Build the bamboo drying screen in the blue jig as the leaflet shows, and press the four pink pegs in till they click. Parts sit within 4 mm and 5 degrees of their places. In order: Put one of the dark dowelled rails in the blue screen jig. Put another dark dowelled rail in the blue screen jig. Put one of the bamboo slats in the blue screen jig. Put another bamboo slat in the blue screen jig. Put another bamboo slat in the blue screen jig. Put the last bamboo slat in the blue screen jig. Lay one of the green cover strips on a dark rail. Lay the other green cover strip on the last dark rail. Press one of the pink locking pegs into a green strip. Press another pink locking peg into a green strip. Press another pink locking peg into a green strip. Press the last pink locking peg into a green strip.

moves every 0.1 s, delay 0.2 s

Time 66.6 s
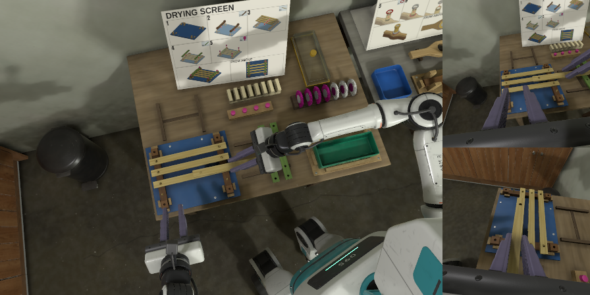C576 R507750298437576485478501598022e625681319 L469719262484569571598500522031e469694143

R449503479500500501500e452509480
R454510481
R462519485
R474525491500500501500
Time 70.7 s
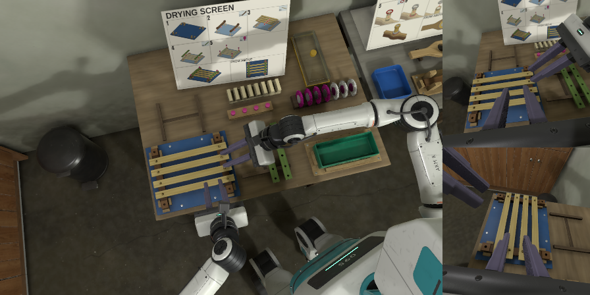C576 R506748305433573485477500597030e622685319 L498734283484571569597500523031e461686175

R543493529500500501500 L539520528
R543493529500500501500 L540520528499500500500
R543493530499500502500 L540520528499500500500
R544493530 L540520528499500499500e528507551
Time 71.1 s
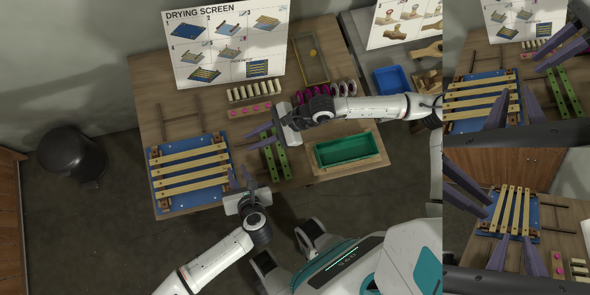C576 R525744318432571485477499597030e643688321 L515742296484573567597500523031e465685203

R544493529500500501500 L540520528499500499500
R541493527500500501500 L537518526499500500500
R537494525499500501500e526502491 L532516523499501500500
R530495522 L526513519
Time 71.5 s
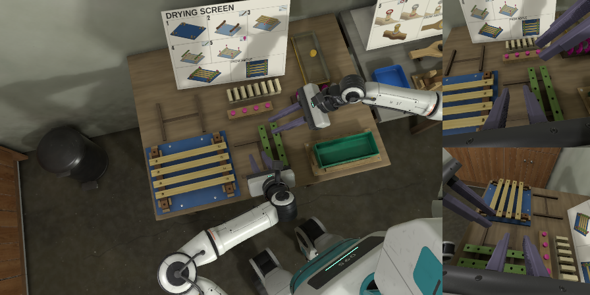C576 R545741331430569484478499597030e661692318 L533751309484574565597500524031e477688226

R523496517500500501500 L520511514499500499500
R515497510 L512506509
R507499504 L505502503
hold
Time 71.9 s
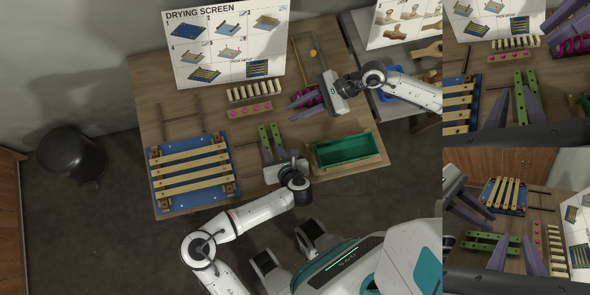C576 R557739340428568484478500597030e671693315 L543757316484576564597500524031e488693238

hold
L500500500
L500505501
L499515503
